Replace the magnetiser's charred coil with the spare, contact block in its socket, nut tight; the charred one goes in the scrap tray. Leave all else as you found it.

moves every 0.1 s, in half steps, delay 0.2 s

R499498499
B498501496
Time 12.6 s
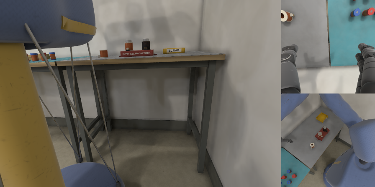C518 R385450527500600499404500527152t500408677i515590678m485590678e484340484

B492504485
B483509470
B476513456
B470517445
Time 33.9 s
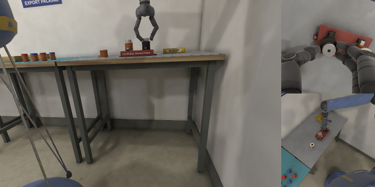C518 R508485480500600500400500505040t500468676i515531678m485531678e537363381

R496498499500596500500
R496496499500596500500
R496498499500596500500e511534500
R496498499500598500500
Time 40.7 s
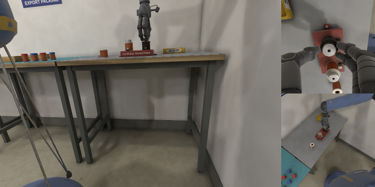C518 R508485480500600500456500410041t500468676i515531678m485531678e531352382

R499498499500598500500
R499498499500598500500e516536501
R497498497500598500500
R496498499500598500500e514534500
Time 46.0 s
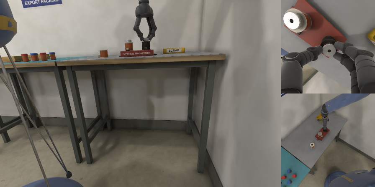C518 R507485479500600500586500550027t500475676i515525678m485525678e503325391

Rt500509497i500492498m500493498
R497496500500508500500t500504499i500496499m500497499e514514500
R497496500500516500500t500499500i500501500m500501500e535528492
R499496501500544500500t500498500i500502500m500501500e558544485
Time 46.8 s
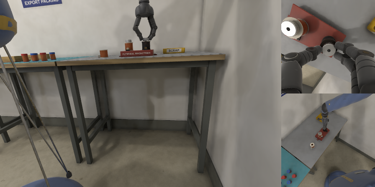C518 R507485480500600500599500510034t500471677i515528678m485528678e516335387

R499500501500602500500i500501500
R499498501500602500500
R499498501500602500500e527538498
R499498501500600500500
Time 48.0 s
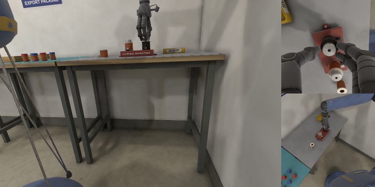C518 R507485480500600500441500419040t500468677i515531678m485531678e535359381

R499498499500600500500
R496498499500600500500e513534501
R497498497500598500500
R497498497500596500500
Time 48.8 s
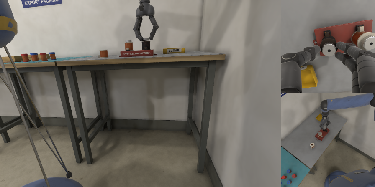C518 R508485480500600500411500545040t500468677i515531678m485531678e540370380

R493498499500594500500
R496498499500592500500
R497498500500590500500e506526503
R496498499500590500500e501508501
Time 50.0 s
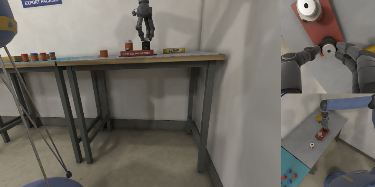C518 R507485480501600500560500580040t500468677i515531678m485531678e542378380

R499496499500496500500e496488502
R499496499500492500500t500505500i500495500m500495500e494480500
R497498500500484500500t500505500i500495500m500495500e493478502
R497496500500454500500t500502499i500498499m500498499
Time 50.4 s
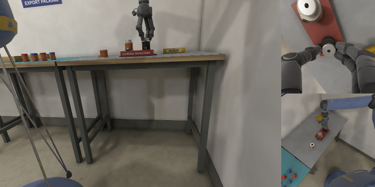C518 R507485480500600500559500581032t500472677i515527678m485527678e542375380

R499496499500420500500t500507497i500495498m500495498e492476500
R499496499500406500500t500513495i500491497m500491497
R500494500500404500500t500514495i500489497m500489497
R500494500500406500500e487472505
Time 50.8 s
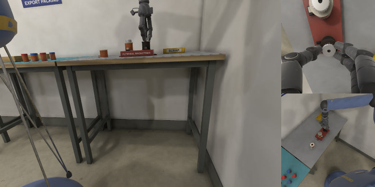C518 R507485479500600500528500596029t500474676i515525678m485525678e540371380

R499492501499406499500
R499494501499404499500
R499494501500404500500t500514495e487476505
R499494501500406500500
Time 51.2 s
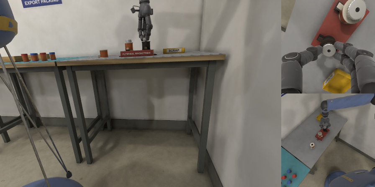C518 R507485479500600500457500590027t500475676i515524678m485524678e538364380

R499494501500410500500e492488506
R499494501500414500500
R497494503501412499500
R497494503500404497500
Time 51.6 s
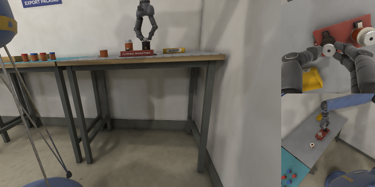C518 R508485480499600500409500541027t500475676i515524678m485524678e535359381

R497494503500400497500e475468512
R497494503500400500500
R496494502500400500500e475468509
R496494502501400499500
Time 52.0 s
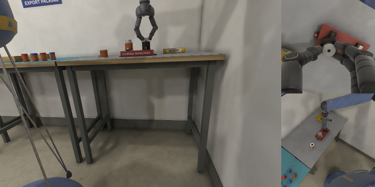C518 R508485480500600500404500471027t500475676i515524678m485524678e532353382

R496494502501400499500
R496494502500400497500e471466514
R496494502500400497500
R494494500500398500500e466466512
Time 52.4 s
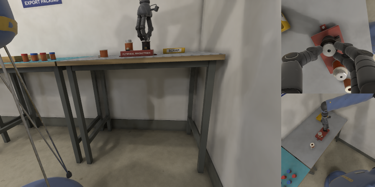C518 R507485480500600500459500409027t500475676i515524678m485524678e524344384

R494496500500396500500
R496496499500396500500
R496496499500396500500
R496496499500394500500e461468516
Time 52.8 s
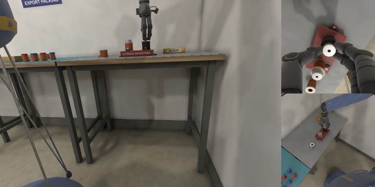C518 R507484481500600500526500403027t500475676i515524678m485524678e518337386

R496494499501396499500
R496492499501396499500
R497494497500412500500
R497496497500454500500
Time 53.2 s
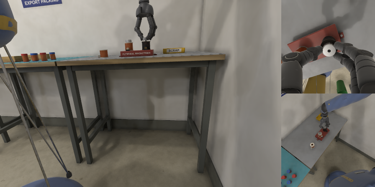C518 R507484480500600500592500460027t500475676i515524678m485524678e507328389

R499496499
R499496499500498500500
R497496500
hold
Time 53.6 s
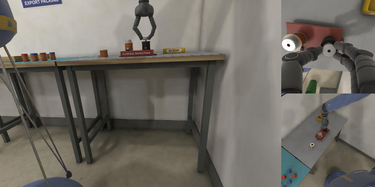C518 R507484480500600500600500490027t500475676i515524678m485524678e505326390

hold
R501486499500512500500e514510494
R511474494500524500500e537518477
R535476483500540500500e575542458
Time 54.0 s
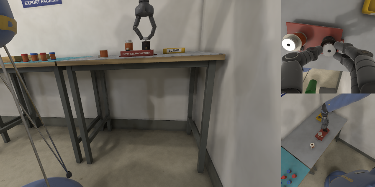C518 R507483480500600500599500490027t500475676i515524678m485524678e506326389

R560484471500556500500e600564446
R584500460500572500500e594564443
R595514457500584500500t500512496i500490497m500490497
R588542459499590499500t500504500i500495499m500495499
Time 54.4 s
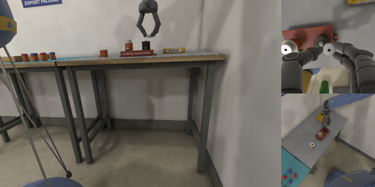C518 R514480476500600500592500462024t500477675i515523678m485523678e520333380

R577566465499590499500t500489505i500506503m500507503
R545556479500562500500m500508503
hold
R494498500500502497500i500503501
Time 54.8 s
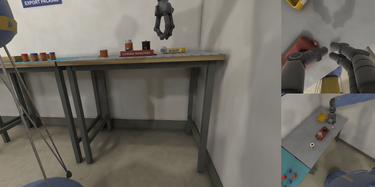C518 R534488468500600500549500413006t500486673i515515676m485515676e535347370

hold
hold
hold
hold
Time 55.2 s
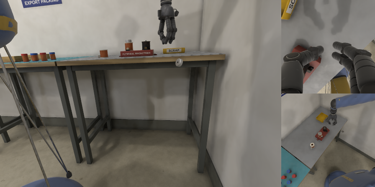C518 R536491467500600500540500408022t500477676i515521678m485521678e537350369

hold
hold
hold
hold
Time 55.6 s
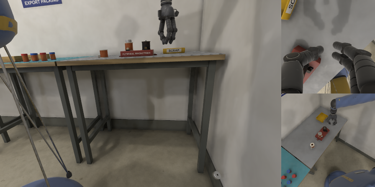C518 R536492467500600500540500408022t500477676i515521678m485521678e537350370

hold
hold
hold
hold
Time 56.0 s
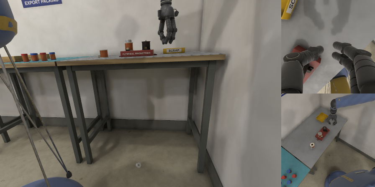C518 R536492467500600500540500408022t500477676i515521678m485521678e537350370

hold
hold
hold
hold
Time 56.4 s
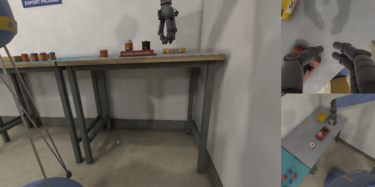C518 R536492467500600500540500408022t500477676i515521678m485521678e537350370

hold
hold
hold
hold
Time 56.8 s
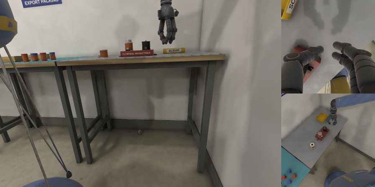C518 R536492467500600500540500408022t500477676i515521678m485521678e537350370

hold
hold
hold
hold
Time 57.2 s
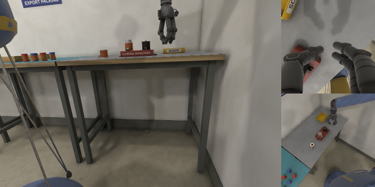C518 R536492467500600500540500408022t500477676i515521678m485521678e537350370

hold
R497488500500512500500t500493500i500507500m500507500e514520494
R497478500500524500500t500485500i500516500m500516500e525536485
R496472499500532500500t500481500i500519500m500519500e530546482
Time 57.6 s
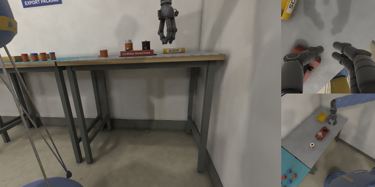C518 R536492467500600500540500408022t500477676i515521678m485521678e537350370

R492466503500540500500e524536486
R481464509500552500500
R468468514500560500500
R458482518500564500500
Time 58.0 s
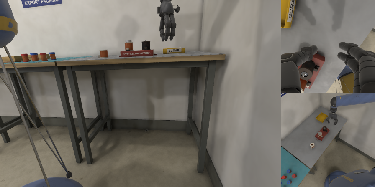C518 R536486467500600500517500402058t500459677i515539678m485539678e542356365

R453494521499566501500e493516529
R451498523499566501500e487510534
R450496524500566500500e488512533
R448498523500566500500e493520529
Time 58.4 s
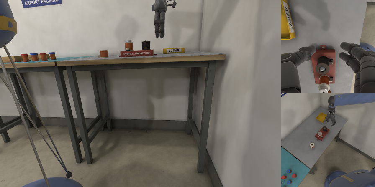C518 R528482471500600500470500405063t500457676i515542678m485542678e542359368

R448498520500568500500
R450498522500568500500
R451500523500566500500e487512532
R460510517500560500500e481496529
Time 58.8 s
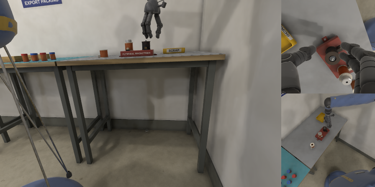C518 R517482476500600500427500432063t500457676i515542678m485542678e540362374

R469516512500554500500e489508523
R482524505500546500500e503530514
R494526500501538501500e510532504
R497522500501528501500e509526503
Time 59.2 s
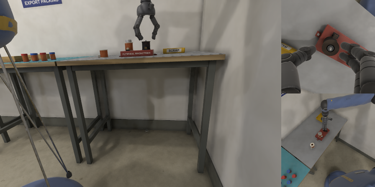C518 R509484480500600499404500472063t500457676i515542678m485542678e537363380

R497516500500518500500e504524507
R497514500
R497514500501502499500
hold
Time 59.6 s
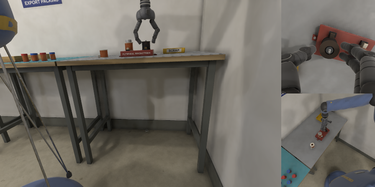C518 R508490480500600500400500495063t500457676i515542678m485542678e538368381

R499502499500500500500
hold
hold
Rt500504500i500496500m500496500
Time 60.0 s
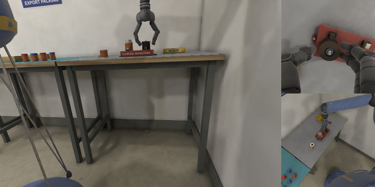C518 R508492480500600500400500496063t500457676i515542678m485542678e539370382

Rt500512500i500488500m500488500
Rt500512500i500488500m500488500
Rt500502500i500498500m500499500
Rt500504498i500496498m500497499
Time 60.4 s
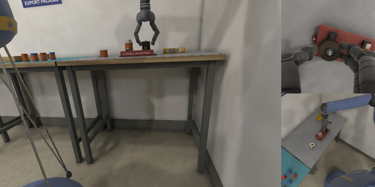C518 R508492480500600500400500495049t500464677i515536679m485535678e539370382

Rt500512495i500489496m500491497
R497494500t500517494i500485495m500487496
R496480499i500486496
R494462497t500518495i500482496m500483496
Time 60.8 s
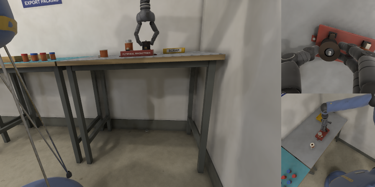C518 R508492480500600500400500495044t500468675i515534678m485533677e539370382

R494442497m500484496
R496422499500502500500e481442494
R500408503500508500500t500520494i500484496e470422494
R510410510500516500500e473438497
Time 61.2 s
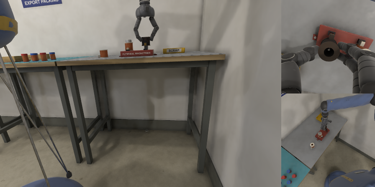C518 R508482480500600500400500496043t500467676i515533678m485532677e537362379

R541444533500524500500e482480513
R573482554500530500500e486514536
R586516564497530500500e486538547
R587530565500530500500e484550559
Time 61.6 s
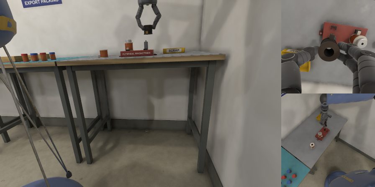C518 R514469485500600500401500510043t500467676i515533678m485532677e533354379

R586534566501532499500e479554560
R587534565501532496500e474560566
R584536565501530496500e466564572
R586536564503530497500e458570581
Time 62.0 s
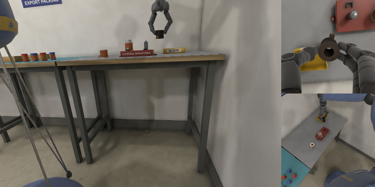C518 R534477499499600499406499533043t500467676i515533678m485532677e530362390

R578534560501528499500e448576582
R571532553500526497500e434574586
R552522541501520496500e435558576
R535510530501512496500e447552557
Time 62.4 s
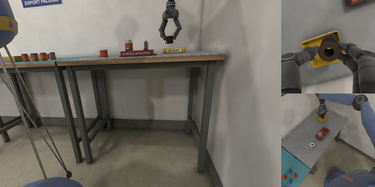C518 R553486513498600499415499553043t500467676i515533678m485532677e521376407

R517500514501506496500e469538534
Re484522518
hold
hold
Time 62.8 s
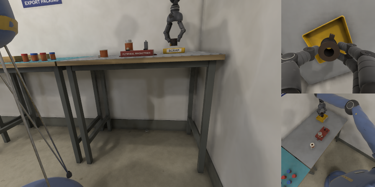C518 R560489518499600500420500560043t500467676i515533678m485532677e511385418

hold
hold
R494496497
R496496496
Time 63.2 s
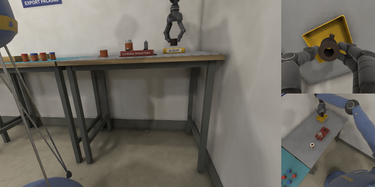C518 R560489518500600500420500560043t500467676i515533678m485532677e511385418

R496496496
hold
hold
R493516496
R490536496
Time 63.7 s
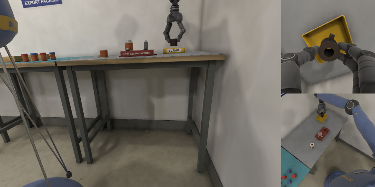C518 R560489518500600500420500560043t500467676i515533678m485532677e511385418

R493544496
R496536496
R496526496
R496512496
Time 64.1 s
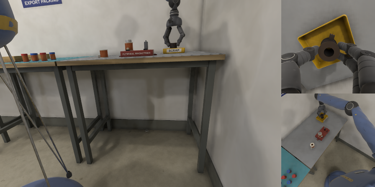C518 R559498518500600499420500560043t500467676i515533678m485532677e513390418

R497502497
hold
hold
R496500499t500510497i500492498m500492498
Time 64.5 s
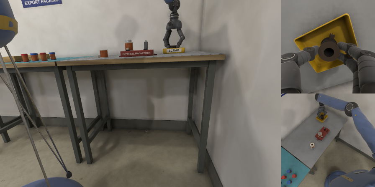C518 R559500518500600500420500560043t500467676i515533678m485532677e513391418

Rt500499500i500499500m500499500
Rt500499500i500501500m500502500
R496500496t500498500i500503500m500503500
Rt500497500i500504500m500504500
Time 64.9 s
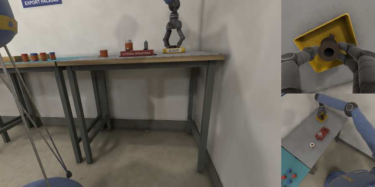C518 R559500518500600500420500560046t500465676i515534678m485533678e512392418

R497498497t500492500i500508500m500508500
Rt500492500i500507500m500508500
hold
Rt500497501
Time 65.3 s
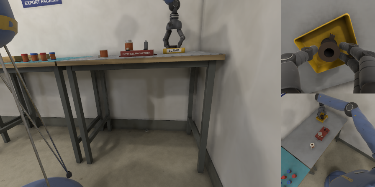C518 R559501518500600500420500560057t500460676i515540678m485539678e513392418

hold
R497484497
R496462496500502500500
R484438493500506500500
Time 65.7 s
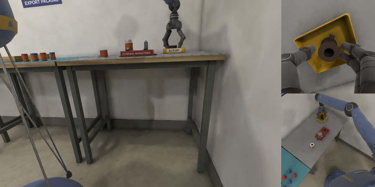C518 R559500518500600500420500560065t500455677i515543678m485543677e513391418

R464420489500512500500
R437422482500516500500e520438464
R409438475500516500500e525438458
R390454471499518501500e520444461
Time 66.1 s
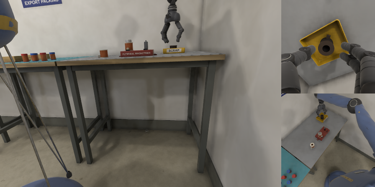C518 R554487517501600500424500565065t500455677i515543678m485543677e515383414

R383468473500518503500e513452468
R377480473500518503500e512470476
R376488472499518501500e499466483
R377492470499516501500e494470492
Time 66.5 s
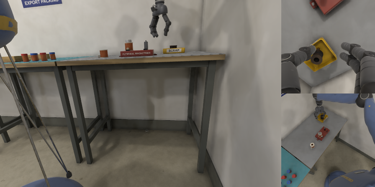C518 R531478511501600501434500575065t500455677i515543678m485543677e521367403

R374496470499516504500e498488496
R376500469499518504500e500500500
R377500470499518501500
R377500473499518501500e482490513
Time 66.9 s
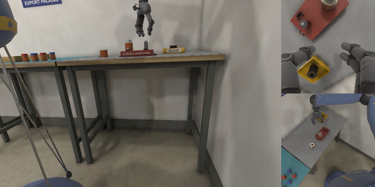C518 R504476504501600501444500583065t500455677i515543678m485543677e521360399

R376502472500518503500e474480516
R374504470499516501500e477490519
R374506470499516501500e478508526
R379512472499518501500e478516529
